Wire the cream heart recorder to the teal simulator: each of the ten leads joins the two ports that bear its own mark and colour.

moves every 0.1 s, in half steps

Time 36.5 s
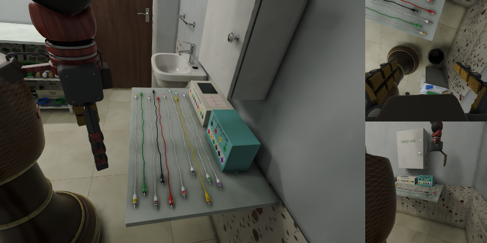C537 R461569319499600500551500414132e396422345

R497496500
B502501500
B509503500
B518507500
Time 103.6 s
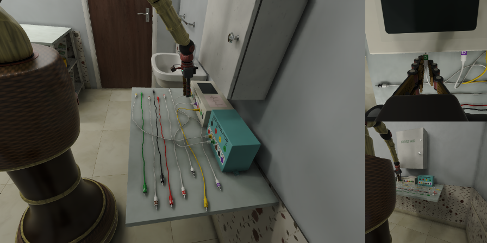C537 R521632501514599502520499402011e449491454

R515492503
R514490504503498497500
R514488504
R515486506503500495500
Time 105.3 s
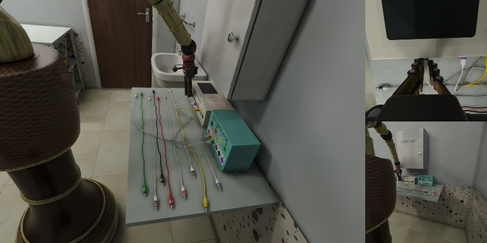C537 R523632502514599502520500402011e450492454

R496498495501500502510
R495498497501500502509
hold
R495498497498500501500
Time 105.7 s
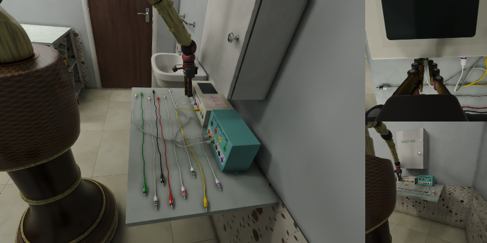C537 R523632501514599503520500402011e450492454

hold
hold
hold
hold
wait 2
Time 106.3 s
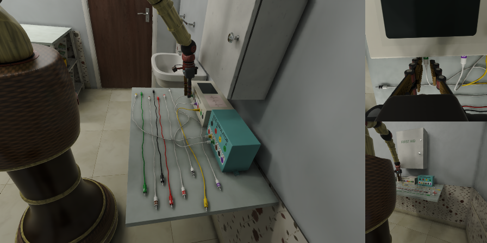C537 R523632501513599502520500402020e450492454

R489474496500498500500
R479452499500492500515
R460446520502466499500
R439462539500436500500
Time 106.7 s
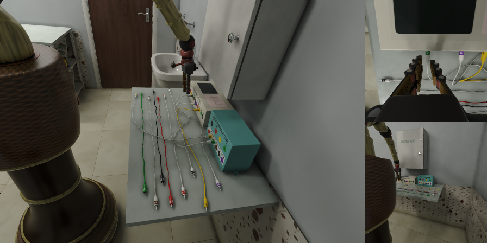C537 R519626503513599504529500404020e448484454

R430482557500416500500
R434492564500408500500
R439504565500408500500
R445510565500406500500
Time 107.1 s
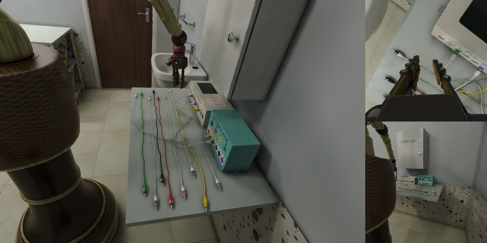C537 R506624515509599510579499438035e442481459

R449512564501408502500
R452512562501412502500
R459512554503422500500
R465508546503434500500
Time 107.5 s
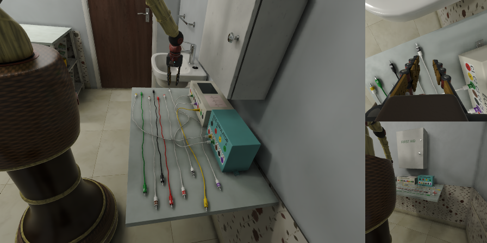C537 R497627528501599513600500494035e440487465

R474506531503452500500
R484502521502468499500
R489500509502484499500
hold
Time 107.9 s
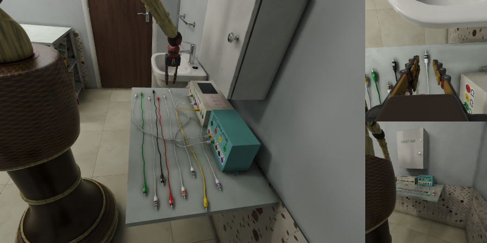C537 R493629533498599513598500519035e438490467

hold
hold
R501508494500500500485
R501520492
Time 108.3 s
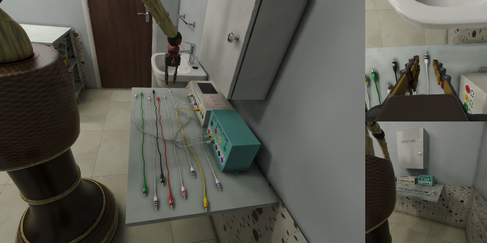C537 R493629534498599514598500519035e438491467

R501534489
R502538490
R501540489
R499534493
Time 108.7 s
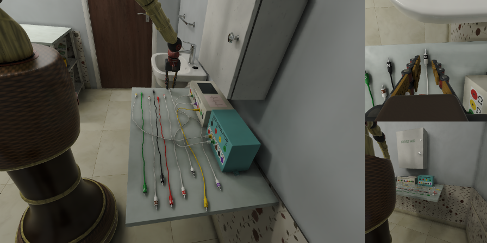C537 R493638532497599513598500520025e440497468

R499524496
R497518497
R499514496
R500508497
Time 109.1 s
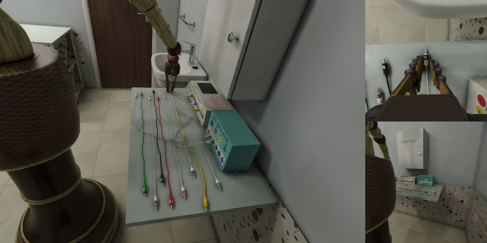C537 R493643532497599513598500520020e440501468

R500504497
hold
hold
R499500498500500500480
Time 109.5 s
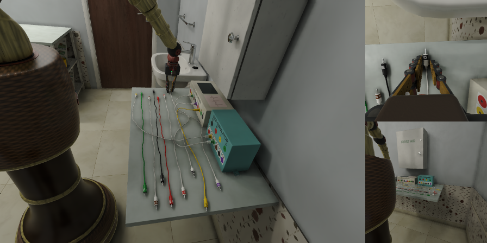C537 R494643532497599513598500519020e440502468

hold
hold
hold
hold
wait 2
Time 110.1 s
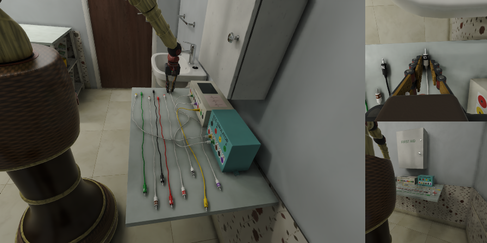C537 R494643532497599513598500519020e440503468

hold
hold
hold
hold
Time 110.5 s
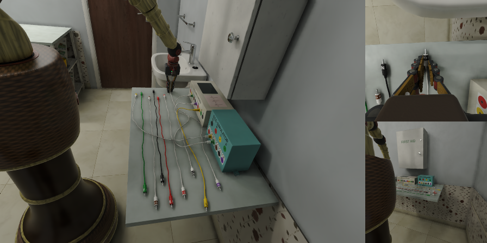C537 R494643532497599513598500519011e440503468

hold
hold
hold
R501474489502502499500
R505446478502508499500
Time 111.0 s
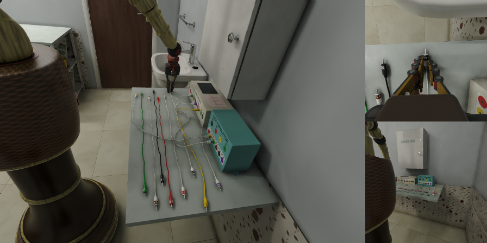C537 R494643531497599513598500519011e440501468

R517418455503530500500
R526414430500556503500
R539430409500580503500
R546452401497592503500
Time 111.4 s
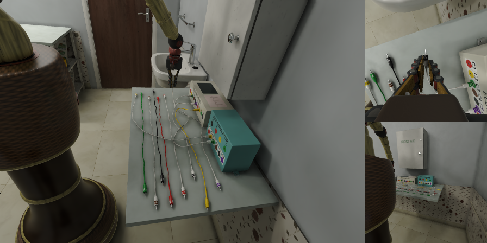C537 R497629522502599515600499493011e441483460

R548476397497598503500
R548488397497598503500
R546496398498598501500
R546500401498596501500
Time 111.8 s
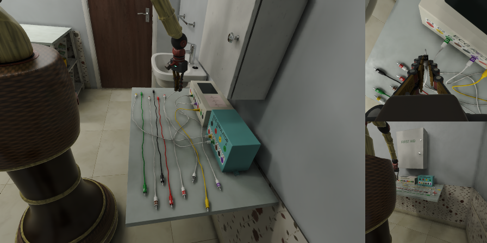C537 R508624500510599510568501427011e445476451

R540504413497584500500
R537510428497568500500
R535518454499546498500
R533524473500528500500
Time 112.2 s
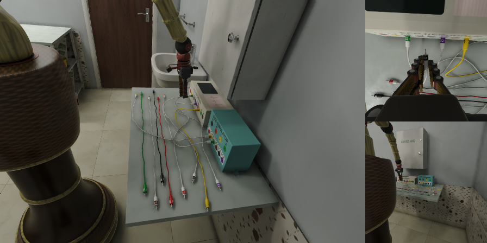C537 R516627486513599504526500403011e449478446

R527528489500512500500
R523524497
R513514500499502498500
hold
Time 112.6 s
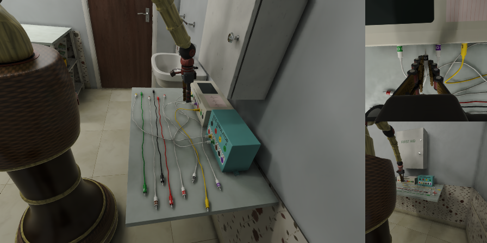C537 R521632485513599503520500402011e452484446

hold
hold
hold
R502496499
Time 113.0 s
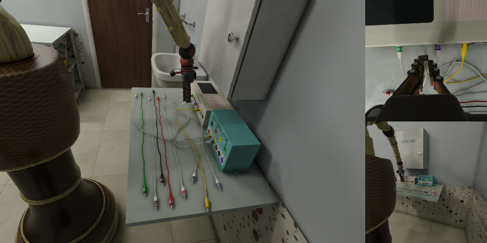C537 R521632485513599502519499402011e452484446

R507496499
R510496500
R510496500
R507496499502500499500
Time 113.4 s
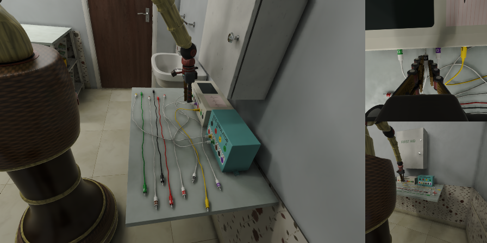C537 R522632485513599502519499402011e452485446

R507496499
R507496499
R510494500
R510494500
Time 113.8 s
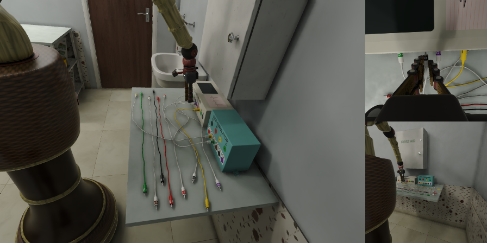C537 R524632485513599502519500402011e453486446

R513494503502500499500
R514492501
R515492503502500496500
R513490503
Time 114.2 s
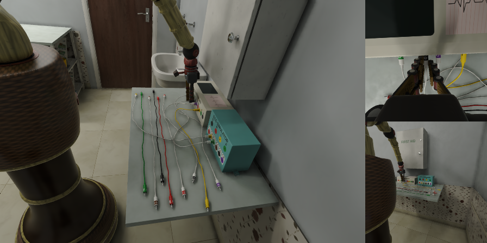C537 R525632486513599502519500402011e453487446

R515488503
R518486506503500495500
R521484506
R521482506
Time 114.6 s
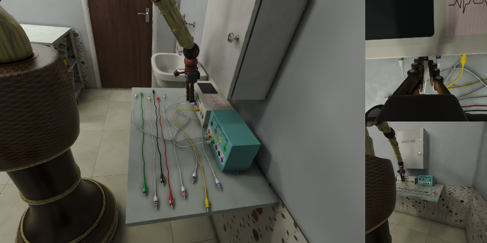C537 R526632486513599502519500402011e454488446

hold
R515484506504498492500
hold
hold
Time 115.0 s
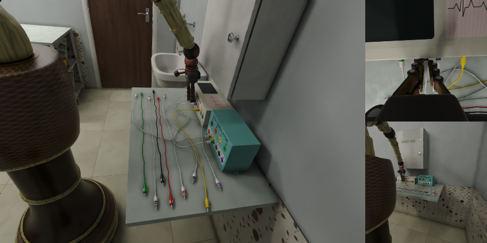C537 R527632486514599503519500402011e454488446

R506490501502500499500
R497496497500500500500
R496498495
hold
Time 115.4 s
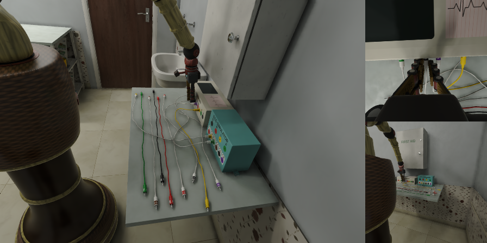C537 R527632486514599503519500402011e454487446

hold
hold
R496498495
R493498495
hold
